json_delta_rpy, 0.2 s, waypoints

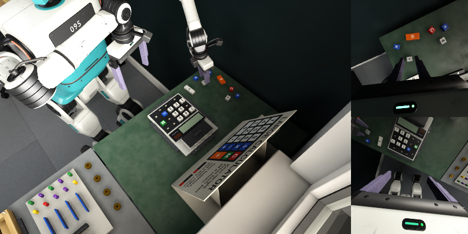R 372 8 254, 0 0 -100, 0 -100 0, 128. L 535 289 47, 11 17 -98, 85 -53 0, 38. Base. Camera 830 -403 905, -30 43 -85, 85 52 -3

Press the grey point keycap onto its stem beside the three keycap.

{"right": {"position": {"x": 0.0, "y": 0.3, "z": -0.3}}, "left": {"position": {"x": -0.8, "y": 0.9, "z": -16.2}, "rotation": {"roll": 0.0, "pitch": 0.0, "yaw": -0.5}}, "base": {"forward": -0.1, "left": 0.0, "turn_left": 0.0}}
